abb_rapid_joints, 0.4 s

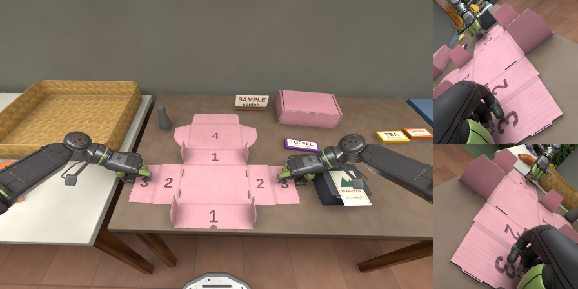R joints 54 58 -76 80 127 -60 -90, 437 -246 3, -1 20 -98, 1 98 20, 20, tips 17 21 108, 17 70 107, 6 43 74, -10 40 66, -22 39 60. L joints 45 55 -60 76 119 -69 -90, 446 263 3, -1 -20 -98, 2 98 -20, 21, tips 18 -21 108, 17 -70 108, 6 -44 74, -10 -40 66, -21 -39 60. Torso joints 426. Base. Head 0 49. Camera 102 0 593, 66 0 -75, 0 -100 0
T_ROB_R: MoveAbsJ [54.0,57.9,-76.3,80.4,126.8,-60.1,-90.0], vmax, fine, tool0;
T_ROB_R: g_MoveTo 20.3;
T_ROB_R: Set_thumb [17.1,21.4,108.1];
T_ROB_R: Set_index [17.1,70.1,107.4];
T_ROB_R: Set_middle [6.0,43.3,74.2];
T_ROB_R: Set_ring [-10.0,39.9,66.3];
T_ROB_R: Set_little [-21.5,39.2,59.6];
T_ROB_L: MoveAbsJ [45.1,55.0,-60.2,75.9,119.1,-68.9,-90.4], vmax, fine, tool0;
T_ROB_L: g_MoveTo 20.6;
T_ROB_L: Set_thumb [17.6,-21.2,107.8];
T_ROB_L: Set_index [16.9,-70.0,107.6];
T_ROB_L: Set_middle [6.0,-43.6,74.1];
T_ROB_L: Set_ring [-9.9,-40.2,66.1];
T_ROB_L: Set_little [-21.3,-39.4,59.8];
Set_torso [426.5];
Set_base [0.0,0.0,0.0];
Set_head [0.1,48.7];

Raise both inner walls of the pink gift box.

T_ROB_R: MoveAbsJ [55.3,59.1,-75.6,83.3,126.3,-60.6,-87.1], vmax, fine, tool0;
T_ROB_R: g_MoveTo 17.6;
T_ROB_R: Set_thumb [17.1,24.3,107.1];
T_ROB_R: Set_index [17.1,70.0,107.3];
T_ROB_R: Set_middle [6.0,43.4,73.6];
T_ROB_R: Set_ring [-10.0,40.1,66.7];
T_ROB_R: Set_little [-21.2,39.4,59.9];
T_ROB_L: MoveAbsJ [46.0,56.3,-59.5,79.0,119.1,-69.3,-87.6], vmax, fine, tool0;
T_ROB_L: g_MoveTo 5.7;
T_ROB_L: Set_thumb [17.7,-24.7,106.8];
T_ROB_L: Set_index [16.9,-70.1,107.6];
T_ROB_L: Set_middle [6.0,-43.4,74.5];
T_ROB_L: Set_ring [-10.2,-40.2,66.4];
T_ROB_L: Set_little [-20.9,-39.7,59.9];
